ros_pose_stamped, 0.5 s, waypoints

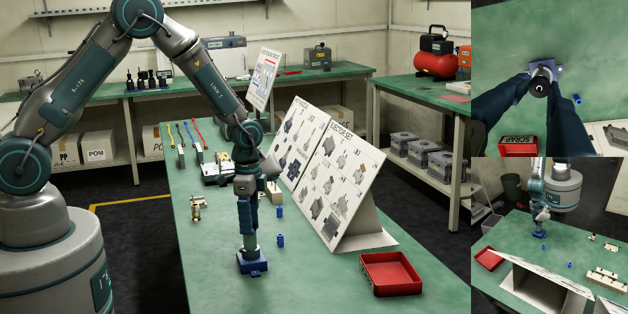R 530 137 114, 1 0 -100, 32 95 0, 35. Base. Camera 475 -1077 684, 2 95 -30, 100 -4 -7
pose: {position: {x: 0.5301, y: 0.1368, z: 0.1139}, orientation: {x: 0.162, y: 0.987, z: -0.001, w: 0.004}}
gripper: {position: 0.0347}
base: {forward: 0.0000, left: 0.0000, turn_left: 0.000}

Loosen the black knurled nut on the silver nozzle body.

pose: {position: {x: 0.5092, y: 0.1303, z: 0.1148}, orientation: {x: -0.432, y: 0.902, z: 0.001, w: -0.002}}
gripper: {position: 0.0200}
base: {forward: 0.0001, left: 0.0000, turn_left: 0.000}
